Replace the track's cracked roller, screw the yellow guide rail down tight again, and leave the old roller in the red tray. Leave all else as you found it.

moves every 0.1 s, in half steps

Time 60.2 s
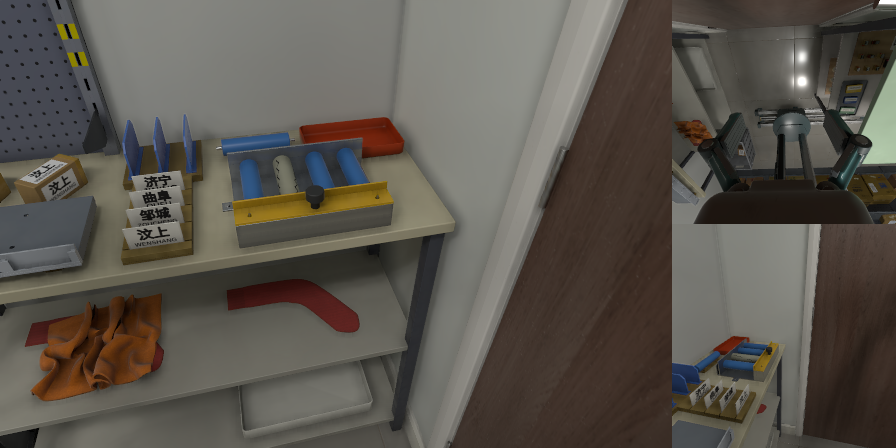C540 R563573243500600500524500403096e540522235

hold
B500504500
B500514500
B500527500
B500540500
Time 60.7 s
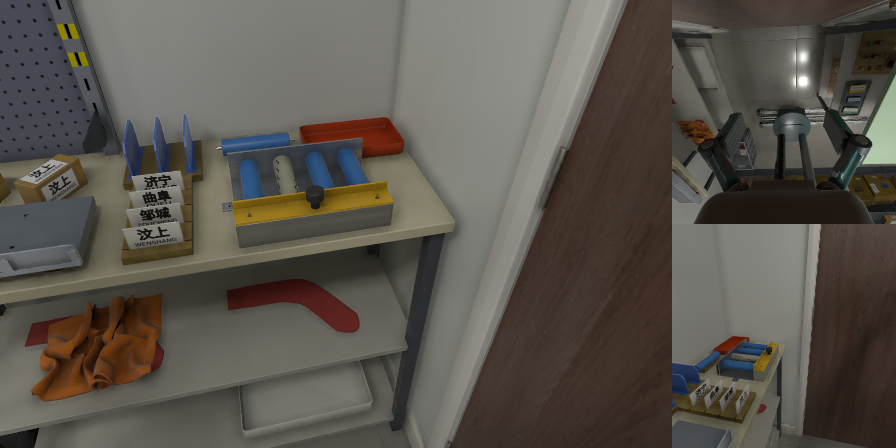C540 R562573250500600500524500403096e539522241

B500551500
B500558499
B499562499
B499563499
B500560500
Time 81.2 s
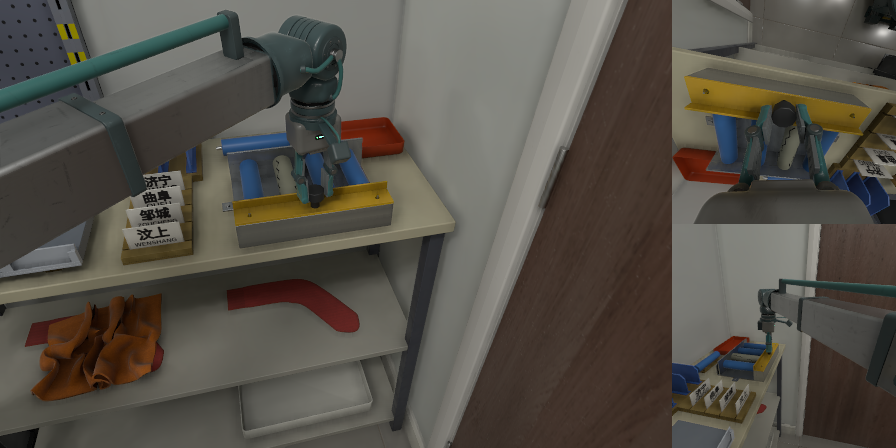C540 R495612400500600500416500446030e480556381

R500500500500364500500
R500500500500364500500
R500500500500364500500
R500498500500364500500
R500498500500364500500
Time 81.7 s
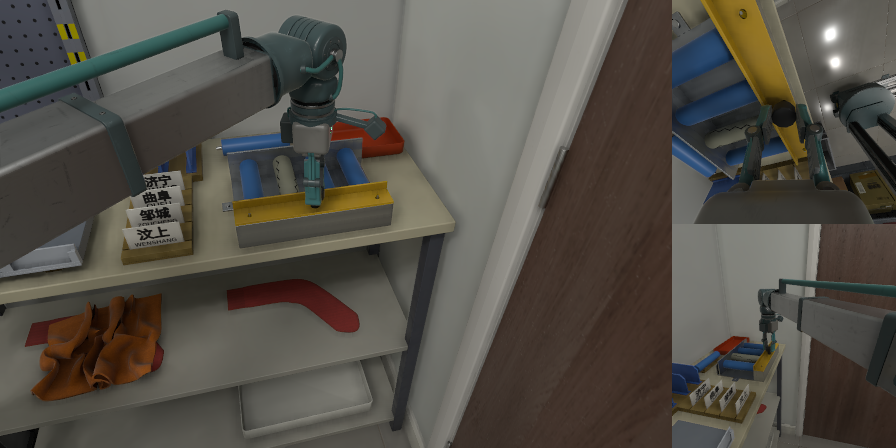C540 R495612400500600500501500400030e480556381

R500498500500364500500
R500498500500364500500
R500498500500364500500
R500498500500364500500
R500498500500364500500
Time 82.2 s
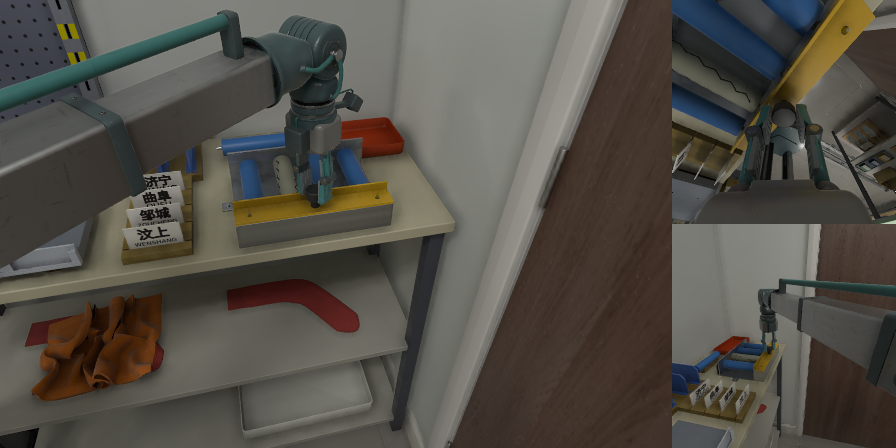C540 R495612401500600500585500447030e480555381

R500498500500364500500
R500498500500364500500
R500498500500364500500
R500498500500364500500
R500498500500364500500
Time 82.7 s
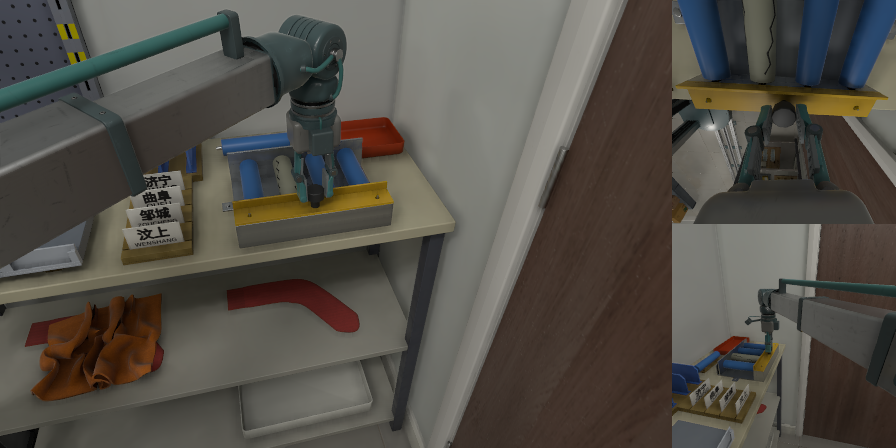C540 R495612401500600500590500543030e480555381

R500498500500364500500
R500498500500364500500
R500498500500364500500
R500498500500364500500
R500498500500364500500
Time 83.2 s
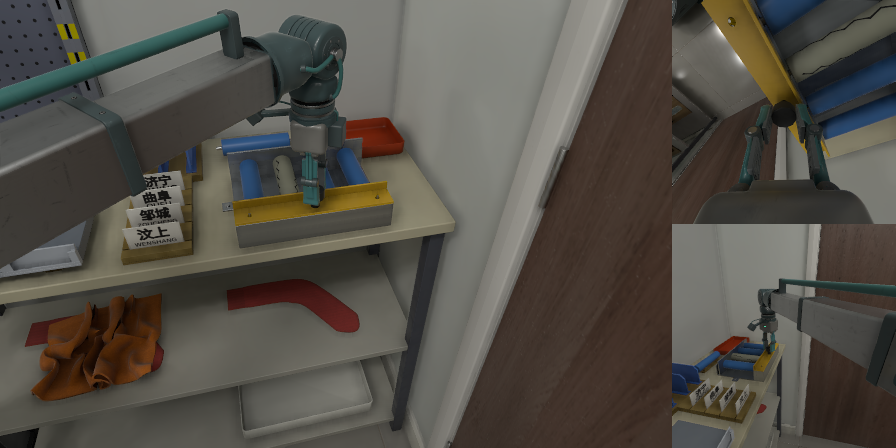C540 R495611400500600500512500599030e480555381

R500498500500364500500
R500498500500372500500
R500498500500406500500
R500498500500444500510
R500498500500476500508
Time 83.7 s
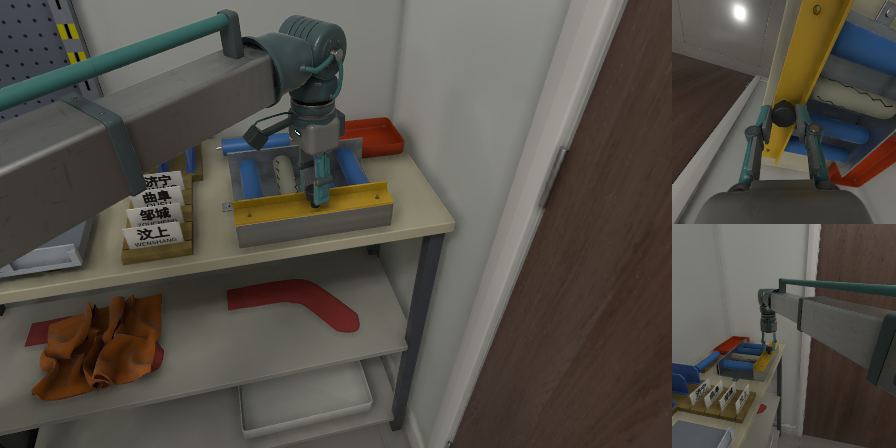C540 R495611400500600500443500582033e480555381

hold
hold
hold
hold
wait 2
R500500500500544500500
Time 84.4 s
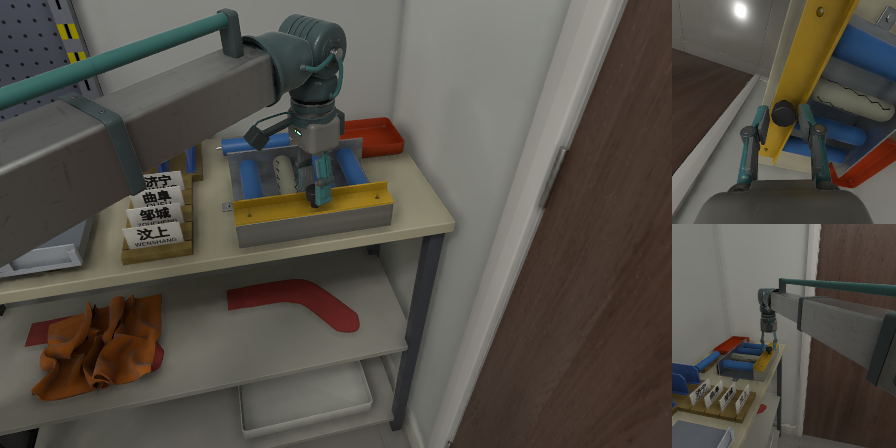C540 R495611400500600500442500582038e480555381

R500500500500590500500
R500500500500624500500
R500500500500632500500
R500502500500634500500
R500502500500636500500
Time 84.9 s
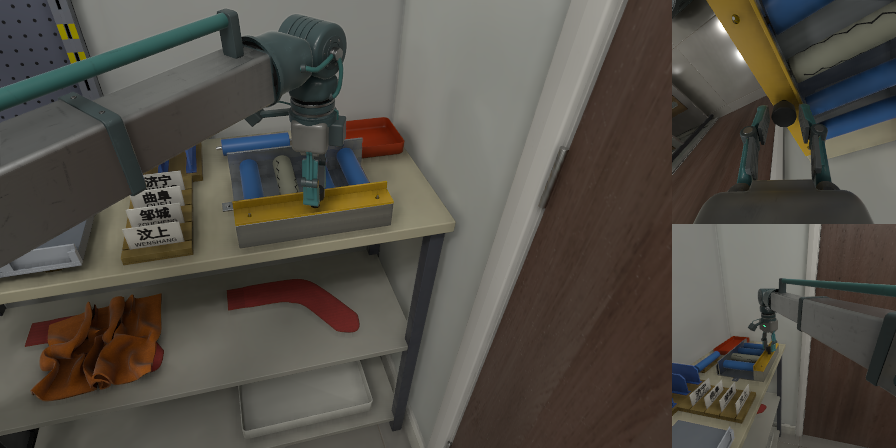C540 R495611400500600500527500596038e480555381

R500500500500636500500
R500500500500636500500
R500500500500636500500
R500500500500636500500
R500500500500636500500
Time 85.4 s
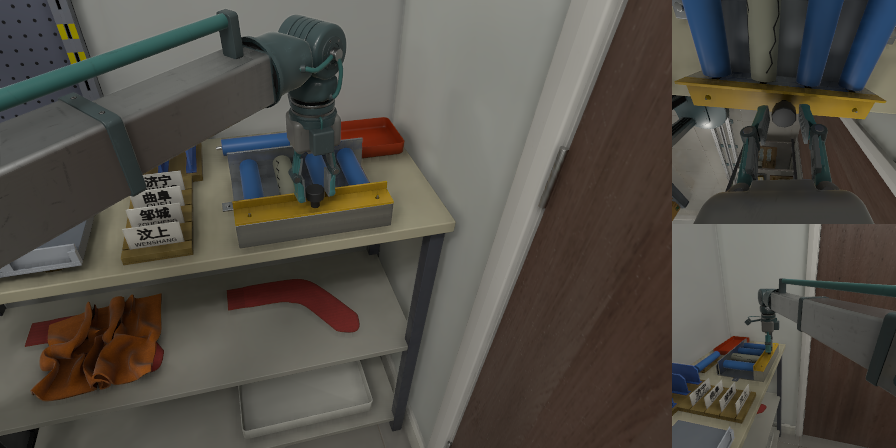C540 R495611400500600500596500528038e480555381

R500500500500636500500
R500500500500636500500
R500500500500636500500
R500500500500636500500
R500500500501636502500
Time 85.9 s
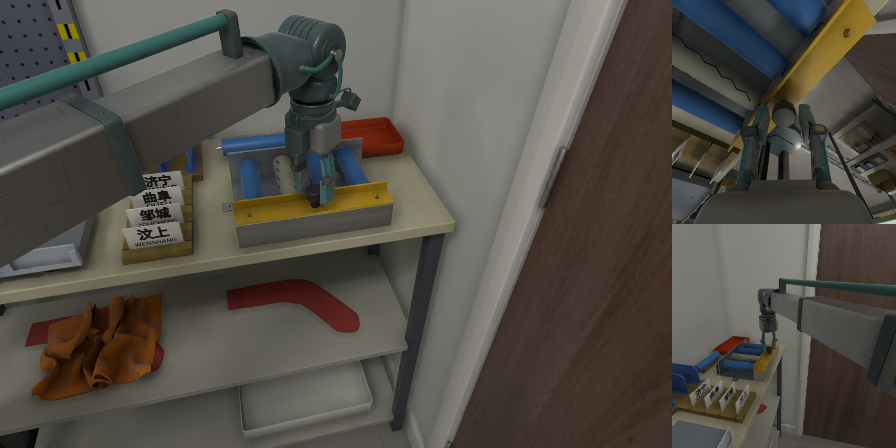C540 R495611400500600500582500442038e480555381

R500500500501634502500
R500500500500634500500
R500500500500636500500
R500502500500636500500
R500502500500636500500
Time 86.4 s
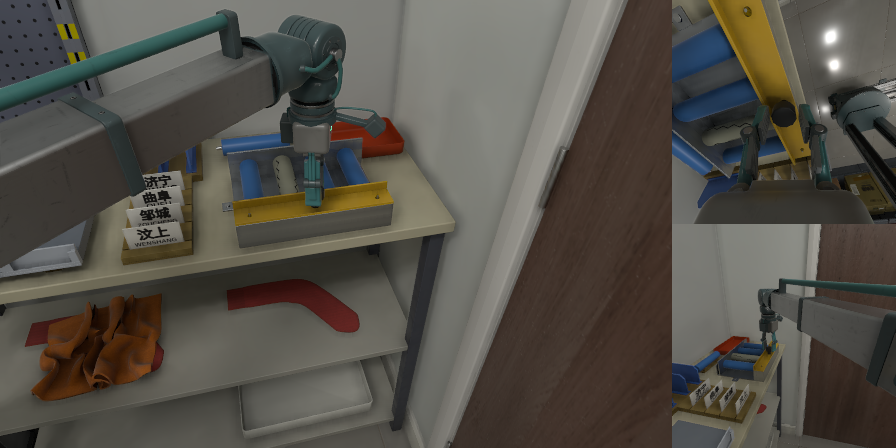C540 R495612400500600500485500401038e480555380

R500500500500636500500
R500500500500636500500
R500500500501636502500
R500500500501636502500
R500500500500636500500
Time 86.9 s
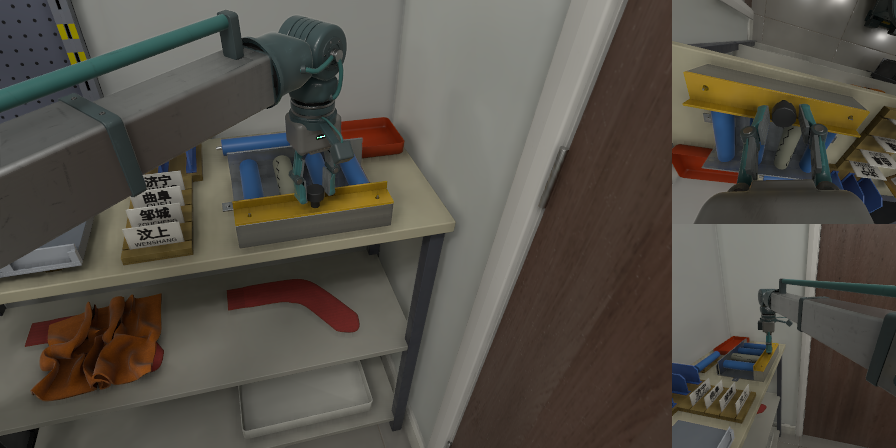C540 R495612400500600500409500459038e480556380

R500500500500636500500
R500500500500628500487
R500500500500594500500
R500500500500548500500
R500500500500478500500
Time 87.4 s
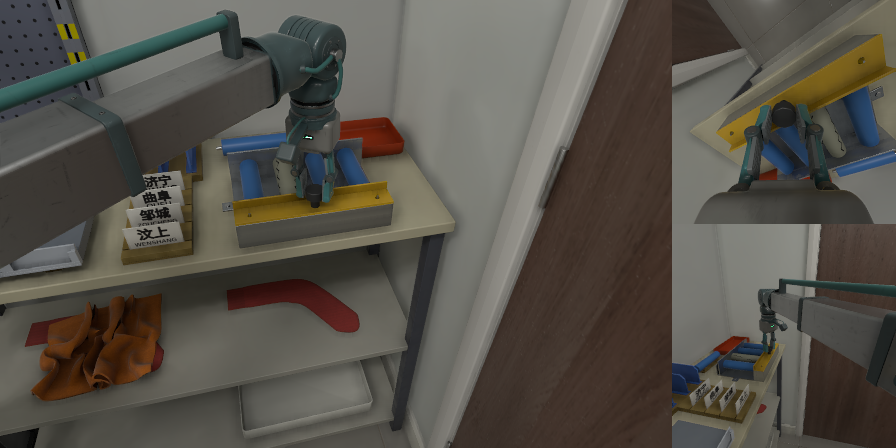C540 R495612400500600500404500528031e480556381

R500500500500420500500
R500500500500382500500
R500500500500368500491
R500500500500366500500
R500500500500364500500
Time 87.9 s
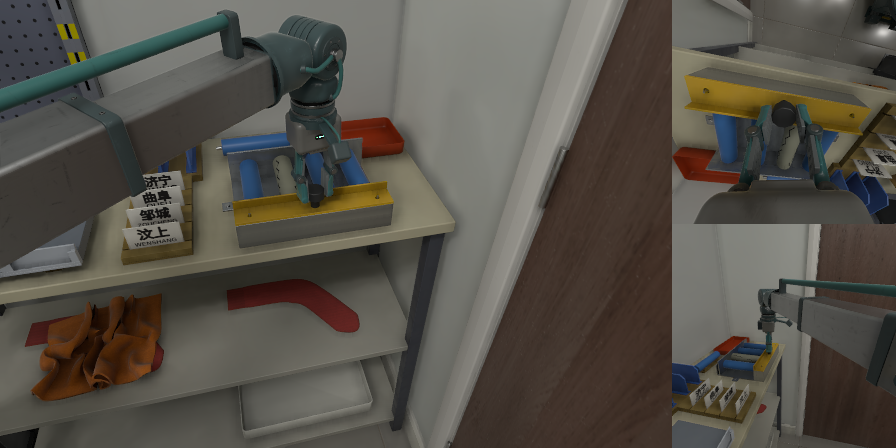C540 R495612400500600500416500445030e480555380

R500500500500364500500
R500500500500364500500
R500500500500364500500
R500500500500364500500
R500500500500364500500
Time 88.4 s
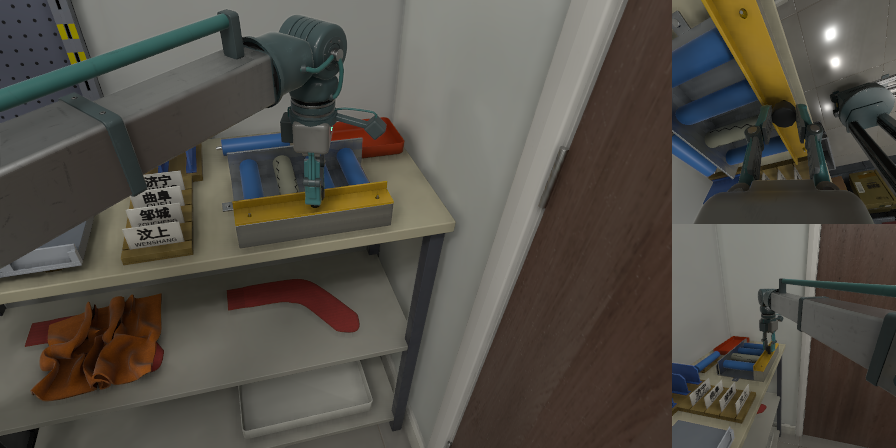C540 R495611400500600500501500400030e480555381

R500500500502364499500
R500500500502364499500
R500500500500364500500
R500500500500364500500
R500500500500364500500
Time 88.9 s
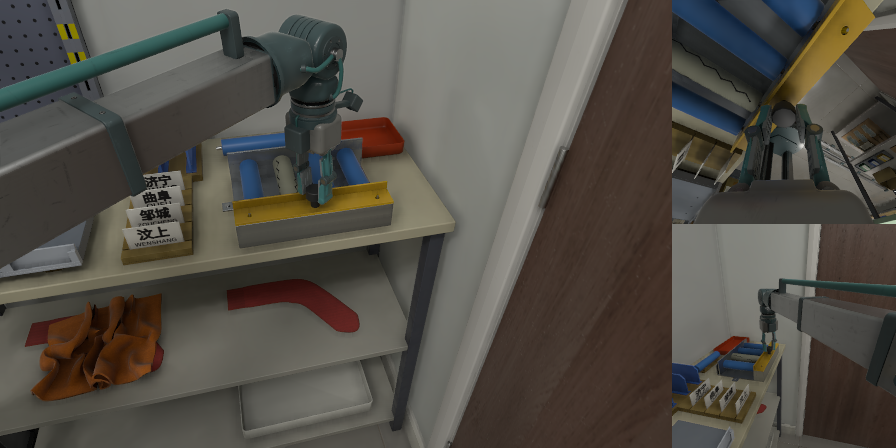C540 R495611400500600500585500447030e480555381

R500500500500364500500
R500500500500364500500
R500500500500366500500
R500500500500366500500
R500500500500364500500
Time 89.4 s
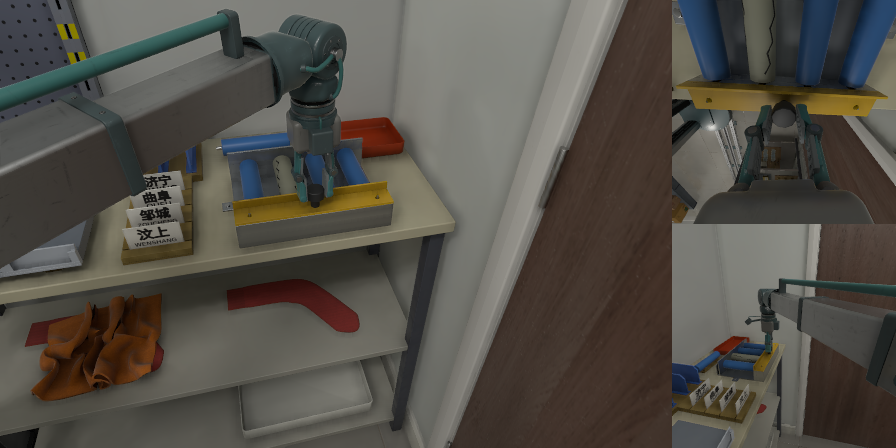C540 R495611400500600500590500543030e480555381

R500500500500364500500
R500500500500364500500
R500500500500364500500
R500500500500364500500
R500500500500364500500
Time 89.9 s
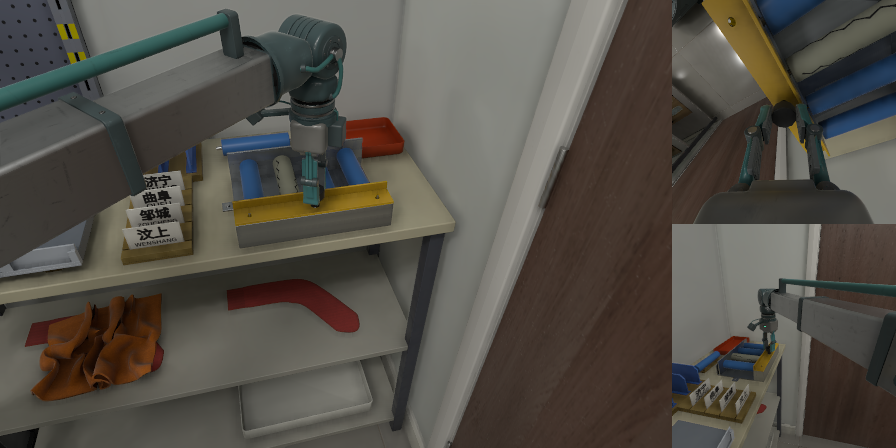C540 R495611400500600500512500599030e480555381

R500500500500364500500
R500500500500370500500
R500500500500404500500
R500500500500444500510
R500500500500478500507
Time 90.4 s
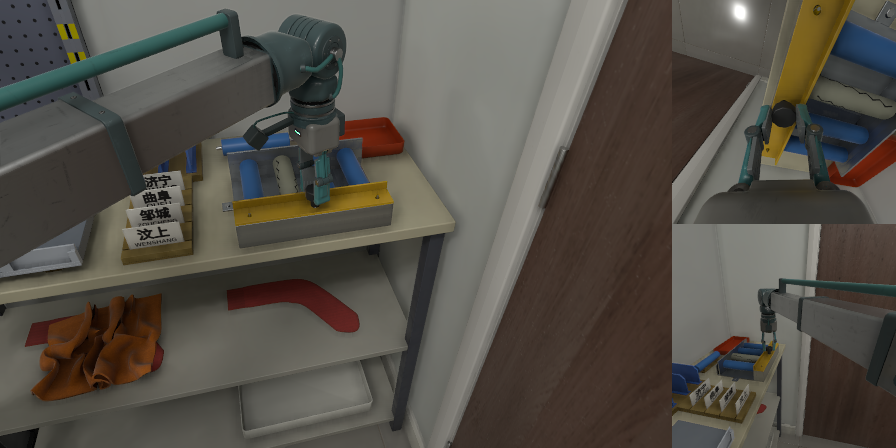C540 R495611400500600500443500582033e480555381

hold
hold
hold
hold
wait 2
R500500500500546500500
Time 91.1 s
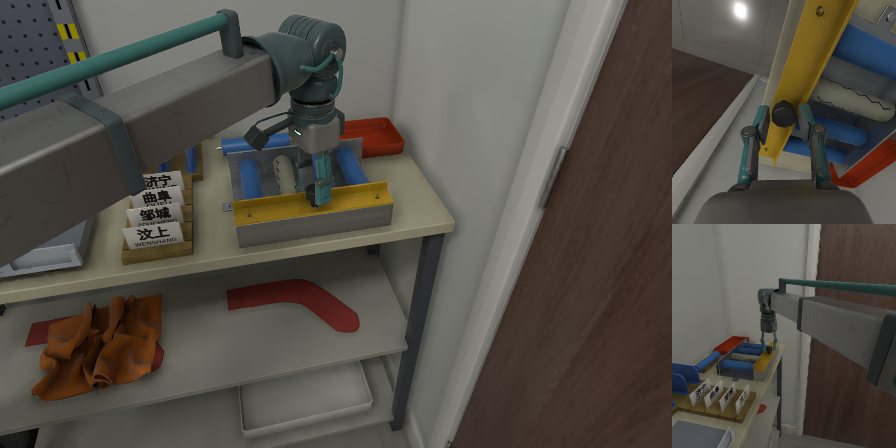C540 R495611400500600500443500582038e480555381

R500500500500592500500
R500500500500626500500
R500500500500636500500
R500500500500640500500
R500500500500640500500
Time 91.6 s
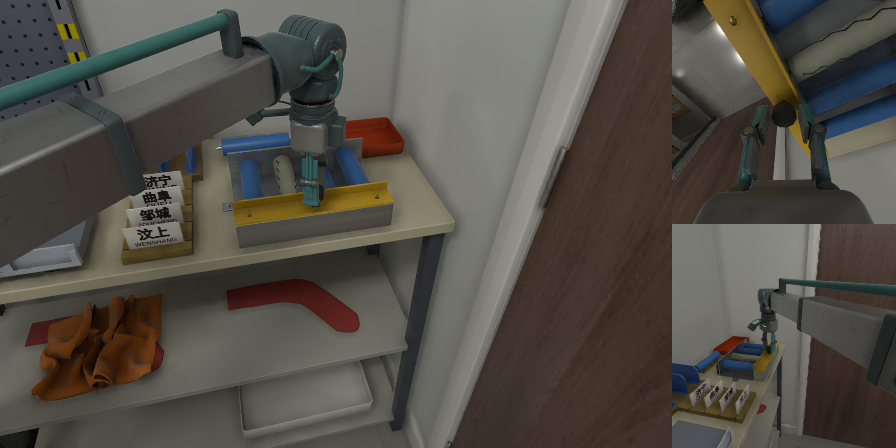C540 R495611400500600500531500595038e480555381

R500500500500640500500
R500500500500640500500
R500500500500640500500
R500500500500640500500
R500500500500640500500
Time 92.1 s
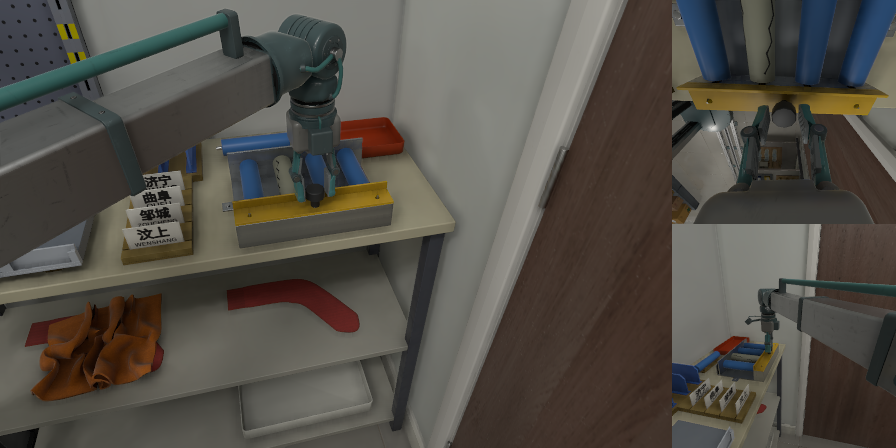C540 R495611400500600500597500522038e480555381

R500500500500640500500
R500500500500640500500
R500500500500640500500
R500500500500640500500
R500500500501642502500
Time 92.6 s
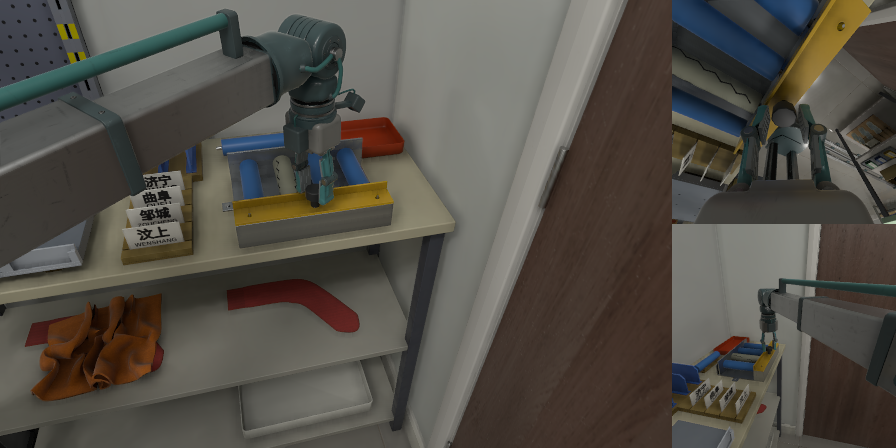C540 R495611400500600500569500428038e480555381

R500500500501642502500
R500500500500634500482
R500500500500598500500
R500500500500550500500
R500500500500482500500
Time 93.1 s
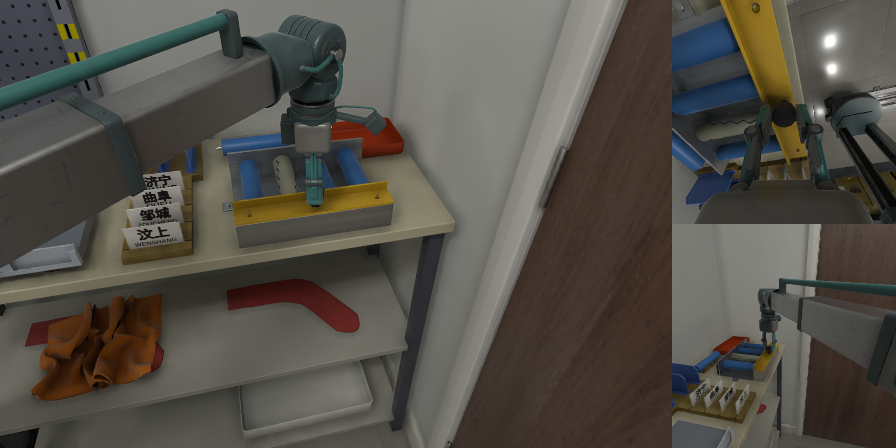C540 R495611400500600500503500400031e480555380

R500500500500426500500
R500500500500390500500
R500498500500376500500
R500498500500372500500
R500498500500372500500
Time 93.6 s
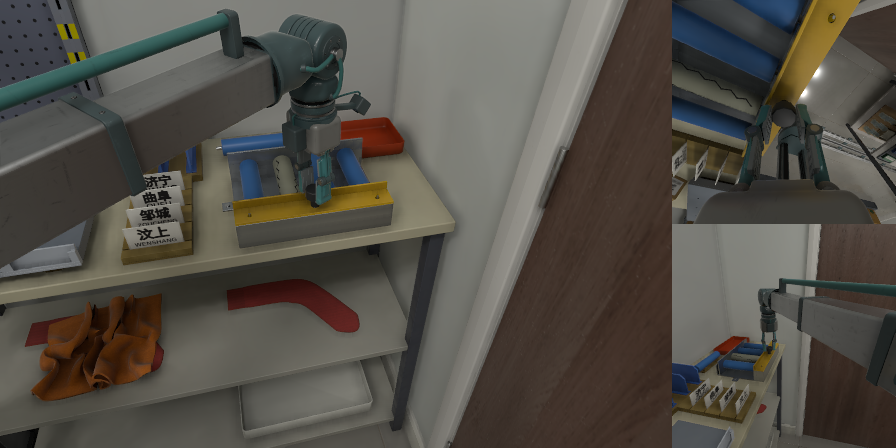C540 R495611400500600500574500433030e480555380

R500498500500372500500
R500498500502372499500
R500498500502372499500
R500498500502374499500
R500498500500374500500
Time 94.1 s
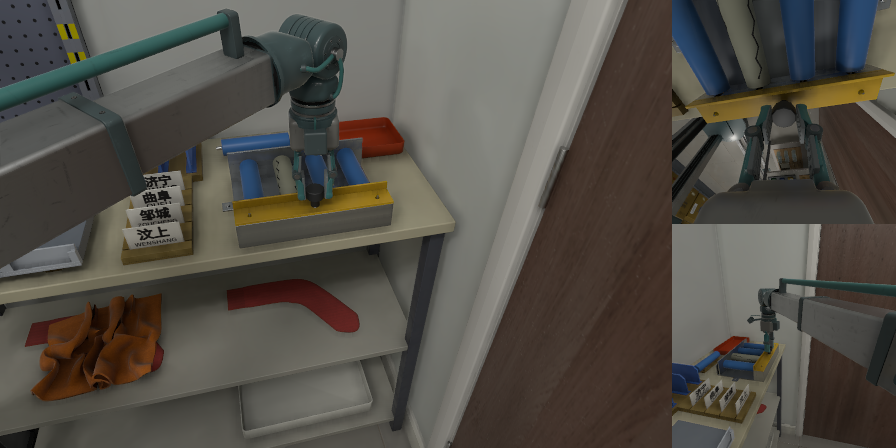C540 R495611400500600500598500521030e480555380

R500496500500372500500
R500496500502372499500
R500496500502372499500
R500496500502372499500
R500496500502372499500
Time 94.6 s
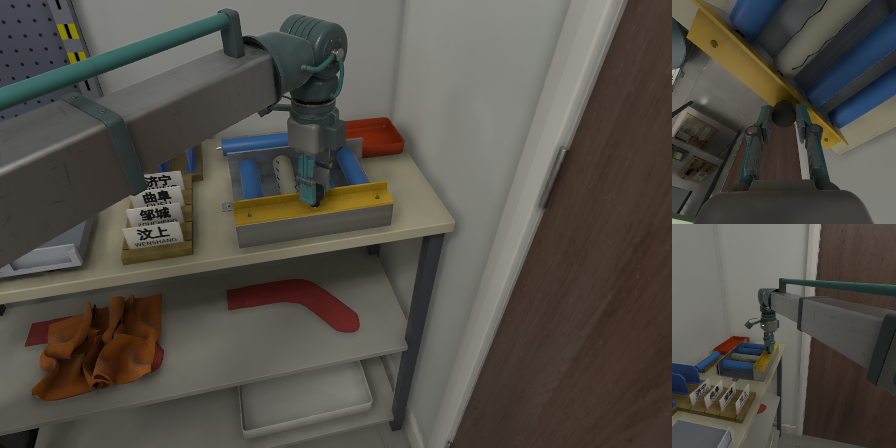C540 R496611400500600500540500591030e480555381

R500496500502372499500
R500496500502374499500
R499496498502374499500
R499500498500380500500
R500500500500414500500
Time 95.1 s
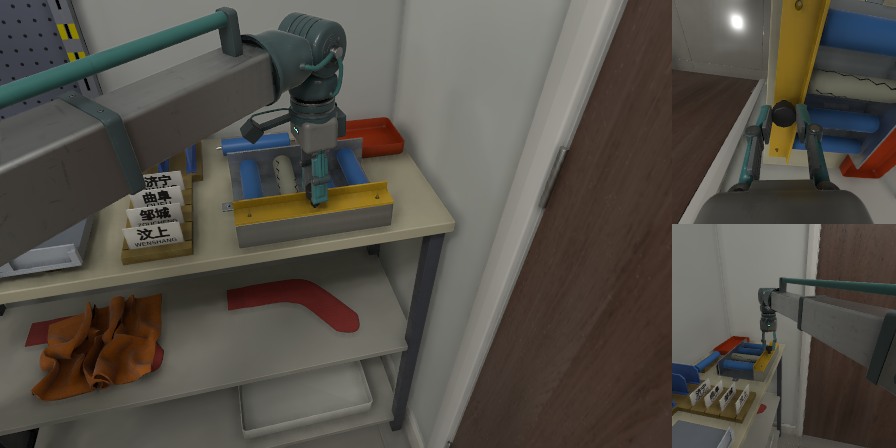C540 R495611400500600500452500588030e480555380

R500500500500454500500
hold
hold
hold
hold
R500486500
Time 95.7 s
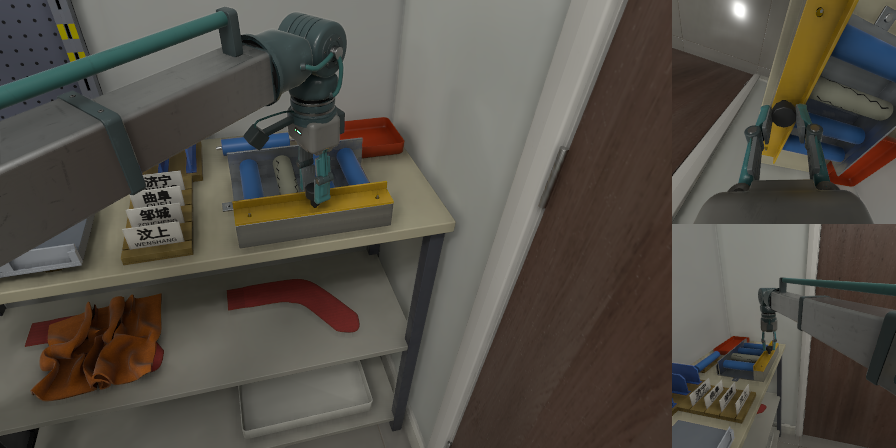C540 R495611400500600501442500581030e480555380

R496472501
R478458502500504500500
R454456504500510500500
R420468504500520500500
R391484507500526500500
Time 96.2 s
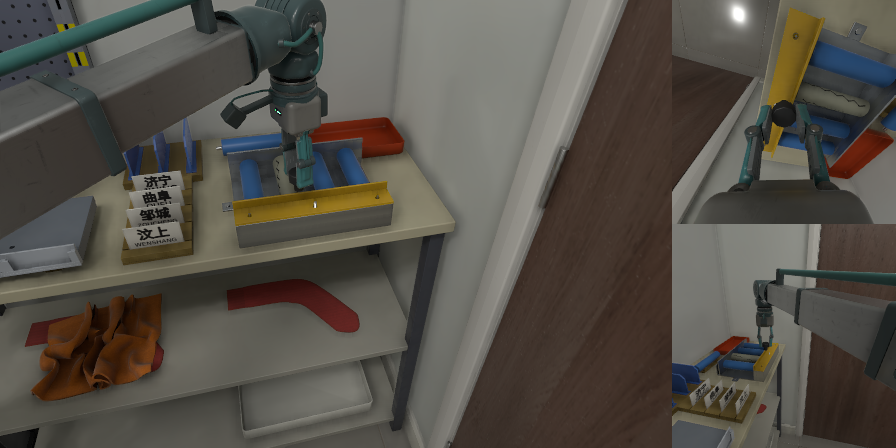C540 R487603401500600501448500585030e474548380

R375496505500530500500
R369502508498532501500
R366504507498532501500
R371508508498530501500
R390528505500526500500
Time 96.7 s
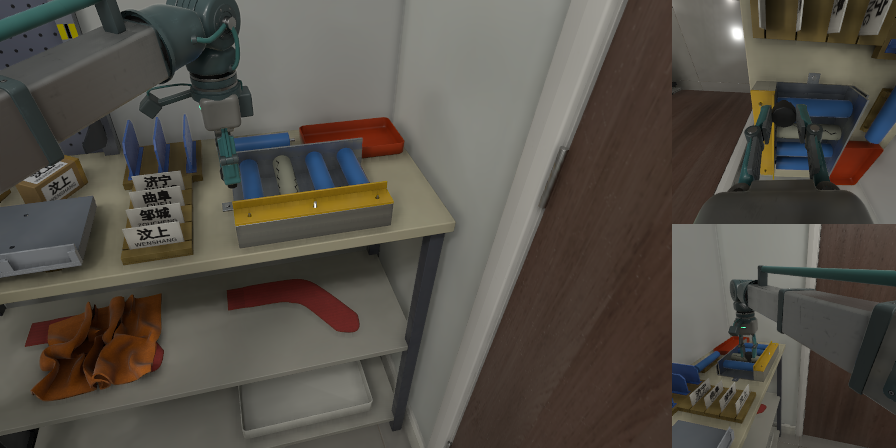C540 R459604403500600500469500595030e449549381

R417552504501520502500
R451576504501512502500
R478588502
R493586501
R500576500
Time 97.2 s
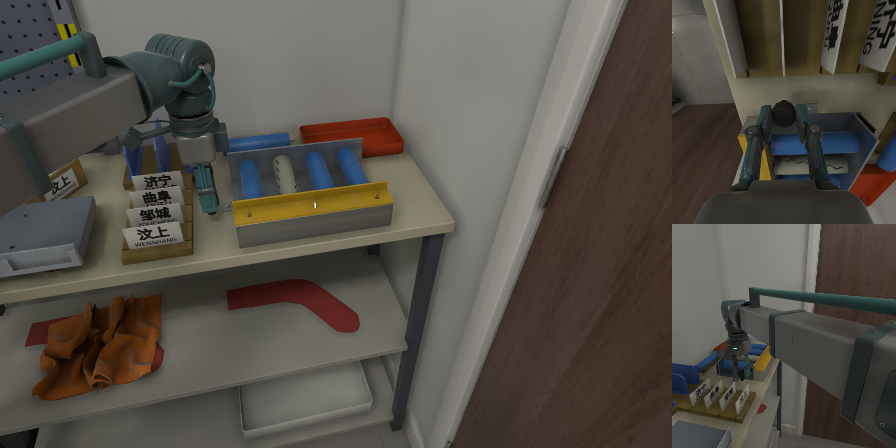C540 R450620403500600500476500597030e440561381

R500552500
R500532500
R500516500
R500508500500500500515
hold
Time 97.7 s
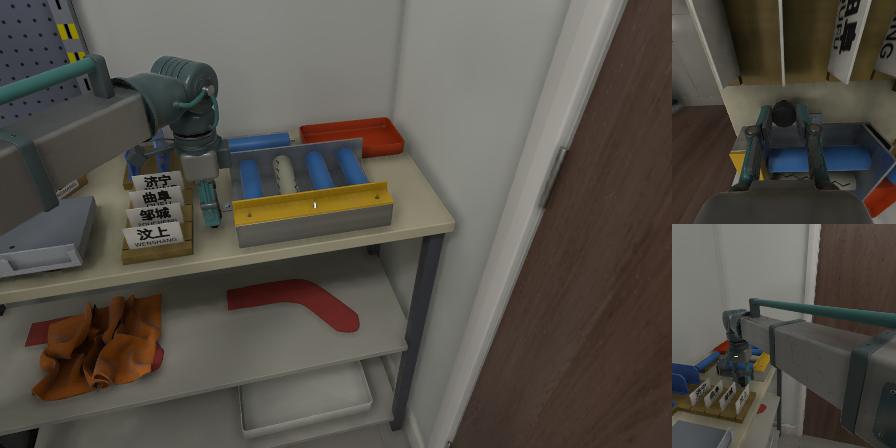C540 R450626403500600500475500597031e440568381

hold
hold
hold
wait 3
R500474500
R502446499
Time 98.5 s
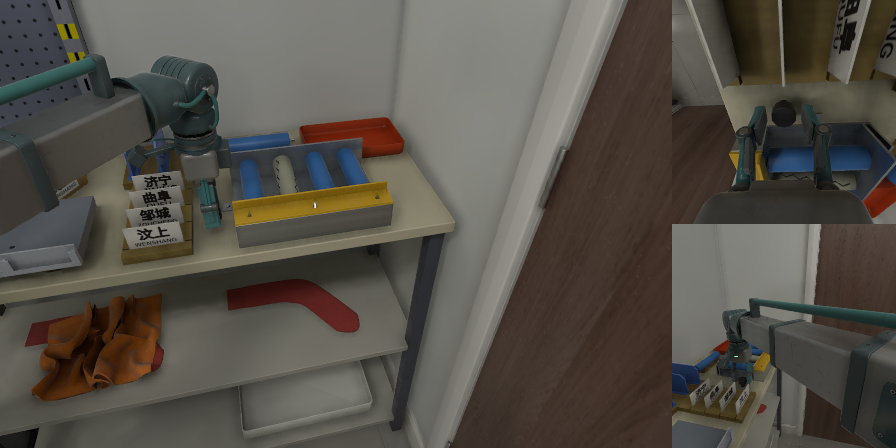C540 R450625403500600500475500597046e440567381

R504412499
R516398500500500500467
R549416503
R586448507
R614480509
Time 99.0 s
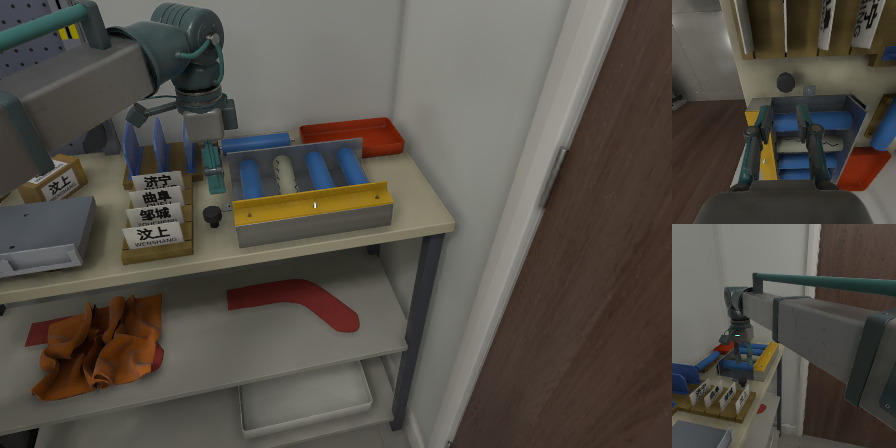C540 R457608404500600500475500597026e446553381

R628494510
R630500509
R630502509
R621506508
R607512507
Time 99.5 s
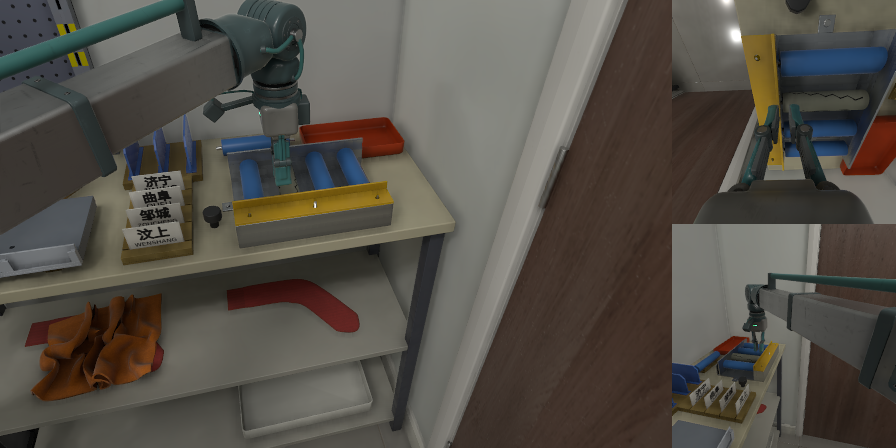C540 R484607406499600500475500597013e471552385

R573524504
R538536502
R514540501
R503536500
R500526500
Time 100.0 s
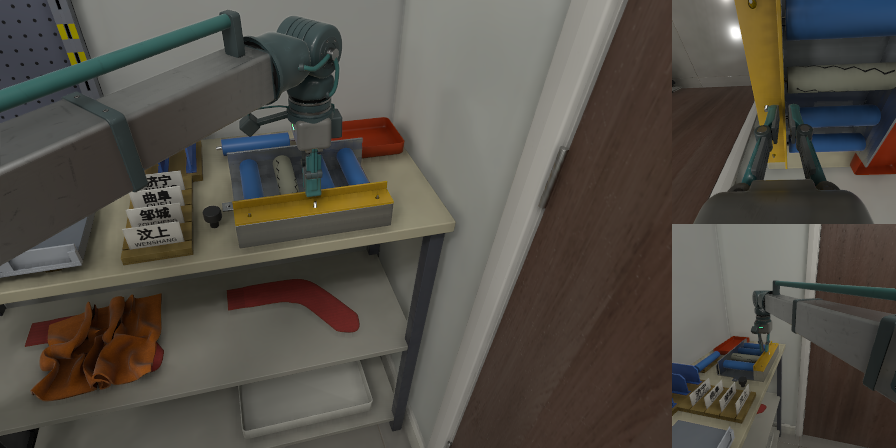C540 R494613406500600500475500597013e479558386

hold
R500504500
hold
R500500500500500500487
R500500500
